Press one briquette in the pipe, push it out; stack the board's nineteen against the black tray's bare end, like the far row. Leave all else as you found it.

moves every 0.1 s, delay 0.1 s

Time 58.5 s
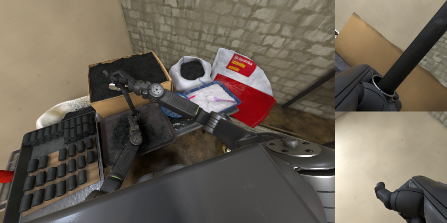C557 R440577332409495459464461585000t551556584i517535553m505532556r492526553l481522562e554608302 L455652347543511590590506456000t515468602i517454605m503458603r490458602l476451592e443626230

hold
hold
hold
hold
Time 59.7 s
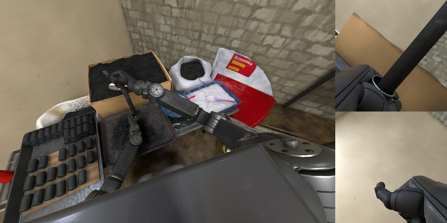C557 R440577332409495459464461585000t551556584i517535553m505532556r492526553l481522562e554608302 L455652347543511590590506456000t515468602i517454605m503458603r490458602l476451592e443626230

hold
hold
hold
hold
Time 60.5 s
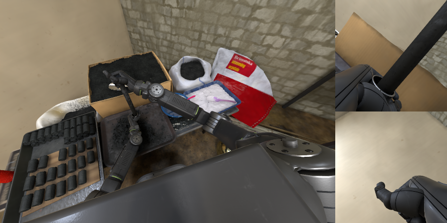C557 R440577332409495459464461585000t551556584i517535553m505532556r492526553l481522562e554608302 L455652347543511589590506456000t515468602i517454605m503458603r490458602l476451592e443626230

hold
hold
hold
hold
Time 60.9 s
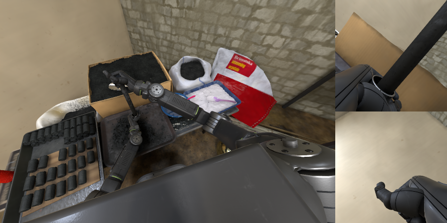C557 R440577332409495459464461585000t551556584i517535553m505532556r492526553l481522562e554608302 L455652347543511589590506456000t515468602i517454605m503458603r490458602l476451592e443626230

hold
hold
hold
hold
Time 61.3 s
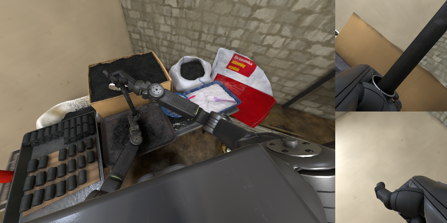C557 R440577332409495459464461585000t551556584i517535553m505532556r492526553l481522562e554608302 L455652347543511589590506456000t515468602i517454605m503458603r490458602l476451592e443626230

hold
hold
hold
hold
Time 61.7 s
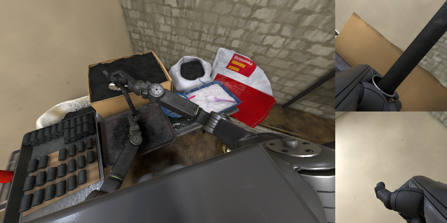C557 R440577332409495459464461585000t551556584i517535553m505532556r492526553l481522562e554608302 L455652347543511589590506456000t515468602i517454605m503458603r490458602l476451592e443626230

hold
hold
hold
hold
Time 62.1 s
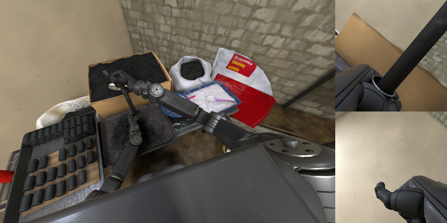C557 R440577332409495459464461585000t551556584i517535553m505532556r492526553l481522562e554608302 L455652347543511589590506456000t515468602i517454605m503458603r490458602l476451592e443626230

hold
hold
hold
hold
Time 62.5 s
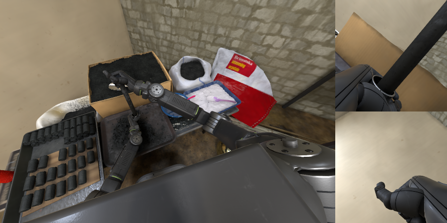C557 R440577332409495459464461585000t551556584i517535553m505532556r492526553l481522562e554608302 L455652347543511589590506456000t515468602i517454605m503458603r490458602l476451592e443626230

hold
hold
hold
hold
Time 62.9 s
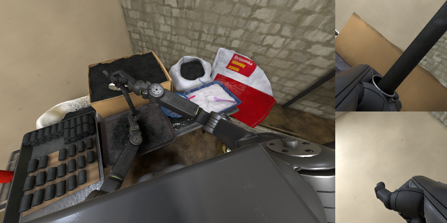C557 R440577332409495459464461585000t551556584i517535553m505532556r492526553l481522562e554608302 L455652347543511589590506456000t515468602i517454605m503458603r490458602l476451592e443626230

hold
hold
hold
hold
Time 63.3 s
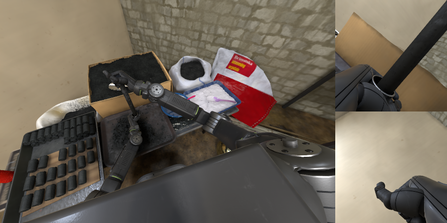C557 R440577332409495459464461585000t551556584i517535553m505532556r492526553l481522562e554608302 L455652347543511589590506456000t515468602i517454605m503458603r490458602l476451592e443626230

hold
hold
hold
hold
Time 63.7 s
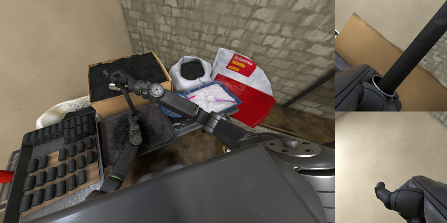C557 R440577332409495459464461585000t551556584i517535553m505532556r492526553l481522562e554608302 L455652347543511589590506456000t515468602i517454605m503458603r490458602l476451592e443626230

hold
hold
hold
hold
